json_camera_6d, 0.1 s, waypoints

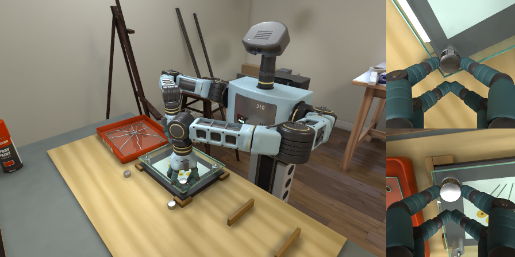R -85 52 1041, 2 88 47, 60 36 -72, 21, tips 18 -19 131, 19 19 131, -19 7 127, -19 -5 127. L -29 187 782, 2 88 47, 97 -13 21, 21, tips 19 18 131, 19 -20 131, -19 -5 127, -19 6 127. Base. Camera 613, -2 -88 -47
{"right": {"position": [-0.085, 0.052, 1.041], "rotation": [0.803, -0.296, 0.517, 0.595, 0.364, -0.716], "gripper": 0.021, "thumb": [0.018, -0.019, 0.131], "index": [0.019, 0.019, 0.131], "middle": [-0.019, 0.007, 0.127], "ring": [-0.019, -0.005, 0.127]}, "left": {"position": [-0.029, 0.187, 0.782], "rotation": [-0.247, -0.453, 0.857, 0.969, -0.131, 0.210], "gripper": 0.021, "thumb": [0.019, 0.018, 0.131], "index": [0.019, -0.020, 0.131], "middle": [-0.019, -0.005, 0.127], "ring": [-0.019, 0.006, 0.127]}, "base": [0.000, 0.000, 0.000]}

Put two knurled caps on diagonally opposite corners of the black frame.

{"right": {"position": [-0.088, 0.050, 1.045], "rotation": [0.928, -0.193, 0.319, 0.372, 0.432, -0.822], "gripper": 0.007, "thumb": [0.019, -0.002, 0.124], "index": [0.019, -0.007, 0.119], "middle": [-0.019, -0.005, 0.121], "ring": [-0.019, 0.006, 0.121]}, "left": {"position": [-0.034, 0.189, 0.781], "rotation": [0.015, -0.468, 0.884, 1.000, -0.007, -0.020], "gripper": 0.007, "thumb": [0.019, -0.001, 0.124], "index": [0.019, 0.007, 0.119], "middle": [-0.019, 0.007, 0.120], "ring": [-0.019, -0.007, 0.120]}, "base": [0.000, 0.001, 0.000]}
